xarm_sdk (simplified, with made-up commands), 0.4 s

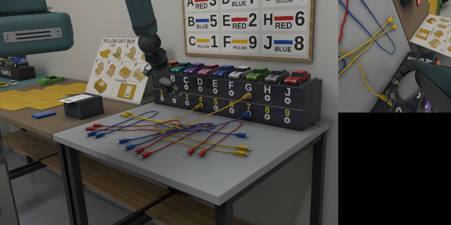R 567 275 82, 58 -33 -74, 2 92 -40, 11, tips 15 28 124, 15 65 126, 6 43 74. Base. Camera -28 -909 407, 41 87 -28, 89 -44 -7
arm.set_servo_cartesian([567.1, 275.2, 81.7, -152.0, 32.7, -164.9])
arm.set_gripper_position(101)
arm.move_thumb(15.1, 27.9, 123.8)
arm.move_index(15.1, 65.5, 125.8)
arm.move_middle(6.4, 43.0, 73.7)
base.move(0.0, 0.0, 0.0)

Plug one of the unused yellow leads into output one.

arm.set_servo_cartesian([530.5, 293.5, 93.8, -170.3, 25.8, -196.4])
arm.move_thumb(15.2, 28.1, 123.9)
arm.move_index(15.5, 66.0, 124.8)
arm.move_middle(5.7, 43.1, 73.5)
base.move(-0.1, 0.0, 0.0)
